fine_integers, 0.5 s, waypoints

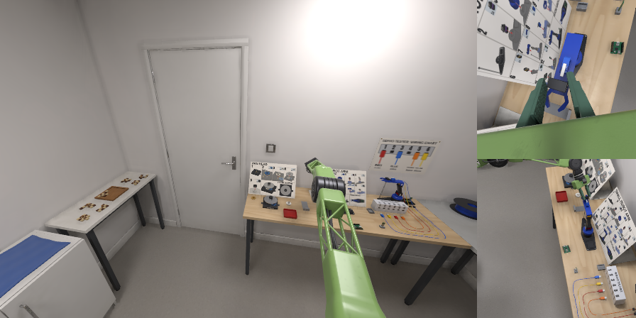R 1260 -246 231, 29 -55 -78, -88 -48 0, 36. Base. Camera 31 211 970, 89 16 -42, 18 -98 0
126030,-24562,23056,23105,-13670,8004,3598,0,0,0

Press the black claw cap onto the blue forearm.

125773,-24617,22370,23245,-13633,7971,2635,-2,-24,-1
